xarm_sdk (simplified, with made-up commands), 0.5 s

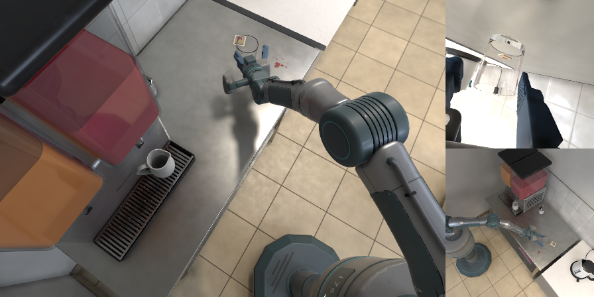R 769 -525 66, 71 -57 -41, 62 78 0, 90. Camera 466 51 842, 19 -29 -94, -85 -53 -1
arm.set_servo_cartesian([768.9, -524.6, 66.3, 179.4, 65.7, 141.0])
arm.set_gripper_position(849)

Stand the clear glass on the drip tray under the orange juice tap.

arm.set_servo_cartesian([783.7, -533.1, 65.7, 179.5, 65.7, 141.0])
